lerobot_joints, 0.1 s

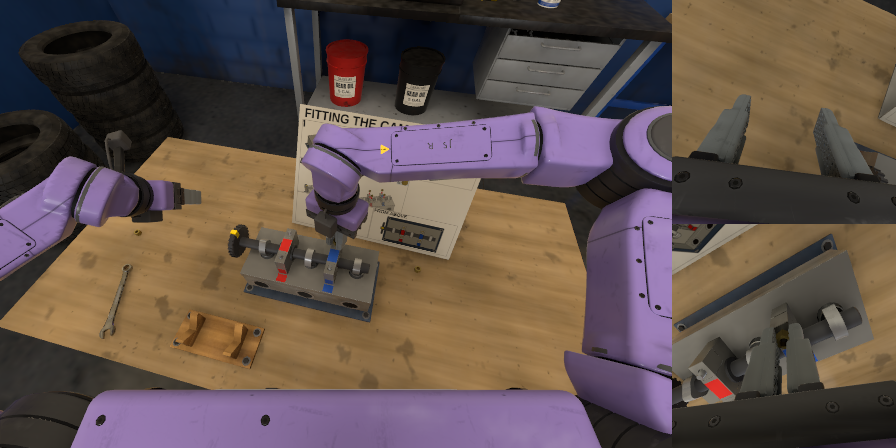R joints 110 22 79 110 77 97 86, 391 -1 155, 0 0 -100, -51 -86 0, 12. L joints 148 94 37 135 41 81 24, 480 331 177, 62 0 -79, 0 -100 0, 61. Torso joints 746. Base. Head 0 56. Camera 120 0 610, 56 0 -83, 0 -100 0
{"right_j1.pos": 109.5, "right_j2.pos": 22.3, "right_j3.pos": 79.0, "right_j4.pos": 110.5, "right_j5.pos": 76.7, "right_j6.pos": 96.8, "right_j7.pos": 86.2, "right_grip.pos": 13, "left_j1.pos": 148.3, "left_j2.pos": 93.9, "left_j3.pos": 36.5, "left_j4.pos": 135.3, "left_j5.pos": 41.1, "left_j6.pos": 80.8, "left_j7.pos": 23.9, "left_grip.pos": 65, "t1.pos": 745.7, "forward.pos": 0.0, "left.pos": 0.0, "turn_left.pos": 0.0, "pan.pos": 0.0, "tilt.pos": 56.0}

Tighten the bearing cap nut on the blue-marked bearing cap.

{"right_j1.pos": 107.2, "right_j2.pos": 23.0, "right_j3.pos": 80.9, "right_j4.pos": 110.6, "right_j5.pos": 73.9, "right_j6.pos": 99.0, "right_j7.pos": 126.3, "right_grip.pos": 0, "left_j1.pos": 148.3, "left_j2.pos": 93.6, "left_j3.pos": 36.5, "left_j4.pos": 135.2, "left_j5.pos": 41.2, "left_j6.pos": 80.6, "left_j7.pos": 24.2, "left_grip.pos": 65, "t1.pos": 745.6, "forward.pos": 0.1, "left.pos": 0.0, "turn_left.pos": 0.0, "pan.pos": 0.0, "tilt.pos": 56.0}
